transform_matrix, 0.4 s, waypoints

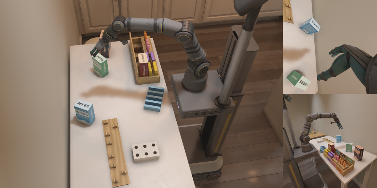R 577 -96 325, 12 -45 -88, 87 48 -13, 74, tips 13 -4 104, 18 82 105, 3 82 106. Base. Camera 534 1112 1373, -9 -64 -76, -99 14 1
matrix: -0.482 0.868 0.116 0.577 0.753 0.479 -0.451 -0.096 -0.447 -0.130 -0.885 0.325; gripper: 0.074; thumb: 0.013 -0.004 0.104; index: 0.018 0.082 0.105; middle: 0.003 0.082 0.106
base: 0.000 0.000 0.000

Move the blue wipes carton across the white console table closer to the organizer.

matrix: -0.752 0.624 0.214 0.674 0.542 0.769 -0.339 0.045 -0.376 -0.138 -0.916 0.231; index: 0.018 0.082 0.106; middle: 0.003 0.082 0.105
